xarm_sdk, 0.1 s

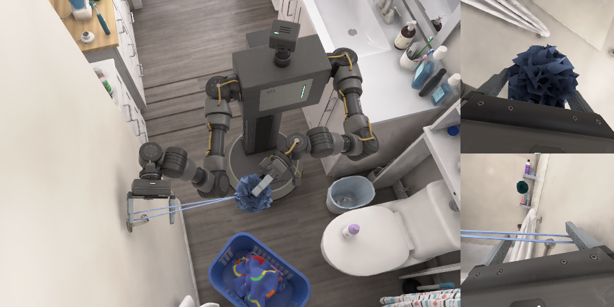R 569 -565 1506, 99 -12 3, -12 -89 43, 110. L 554 -255 1480, 54 -84 -4, 26 12 96, 106. Camera 854 -358 2559, -38 6 -92, 23 97 -4
right.set_servo_cartesian([569.0, -565.4, 1506.5, 86.5, -64.5, 86.4])
right.set_gripper_position(850)
left.set_servo_cartesian([554.2, -254.9, 1480.2, 92.6, 16.2, 33.5])
left.set_gripper_position(819)

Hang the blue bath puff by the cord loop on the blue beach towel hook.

right.set_servo_cartesian([569.4, -563.3, 1506.2, 86.6, -64.5, 86.2])
left.set_servo_cartesian([554.1, -253.8, 1480.9, 92.1, 16.6, 33.4])
left.set_gripper_position(750)
